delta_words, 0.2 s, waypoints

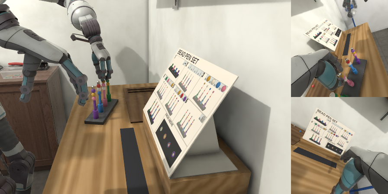R -226 193 499, 0 100 0, 100 0 -1, 119, tips 21 -14 152, 30 130 154, 6 130 155. L -219 304 1058, -1 100 0, -68 -1 74, 21, tips 22 -38 153, 34 -79 154, 9 -79 154. Base. Camera 482, 0 37 93, 100 1 0

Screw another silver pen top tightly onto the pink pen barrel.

R down 1t500500500i500500500 L left 1 near 1 ccw 15 open 1t500500500m500500500 B500500500
